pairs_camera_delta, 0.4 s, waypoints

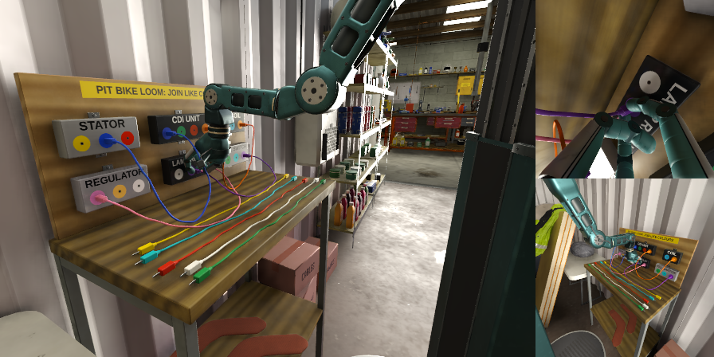R -215 -22 805, -57 56 60, -57 -80 20, 20, tips 0 29 105, 10 6 150, -12 7 151. Base. Camera 267, -2 -96 -27

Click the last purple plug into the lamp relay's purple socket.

position x=-3 y=+0 z=+2 rotation rx=+0.1 ry=+0.0 rz=+0.2 grip=-3 thumb thumb_x=+0 thumb_y=+1 thumb_z=+2 index index_x=+9 index_y=+5 index_z=-1 middle middle_x=-5 middle_y=+3 middle_z=+0 | base forward=+0 left=+0 turn_left=+0.0
